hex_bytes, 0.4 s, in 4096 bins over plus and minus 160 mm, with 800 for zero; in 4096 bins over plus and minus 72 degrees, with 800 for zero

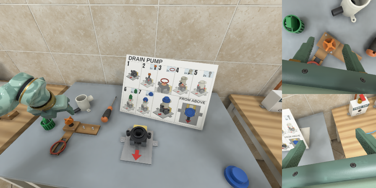R 461 97 180, 18 63 75, 98 -3 -21, 110. L -333 384 346, -11 91 40, 97 0 25, 62. Base. Head 8 39. Camera 487, 0 63 78, 100 0 0

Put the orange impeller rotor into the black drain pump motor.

8008008008008008000007EE80B8277CF80286E6F0800800800800800
